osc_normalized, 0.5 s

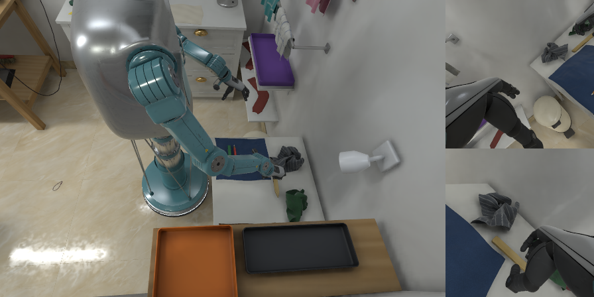R 478 -306 48, 0 0 -100, 98 -20 0, 20, tips 17 23 107, 17 71 108, 6 43 74. L 384 101 193, 0 0 -100, -98 18 0, 96, tips 15 12 123, 21 -106 124, 4 -106 125. Base. Camera 58 -667 1079, 19 48 -86, 97 -24 8

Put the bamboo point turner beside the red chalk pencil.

[0.005, 0.002, 0.008, 0.000, 0.000, 0.000, 0.59, 0.000, 0.000, 0.000, 0.000, 0.000, 0.000, 0.000, 0.000, 0.000, -0.001, 0.000, 0.007, 0.000, 0.000, 0.000, -1.00, 0.000, 0.000, 0.000, 0.000, 0.000, 0.000, 0.000, 0.000, 0.000, 0.000, 0.000, 0.000]
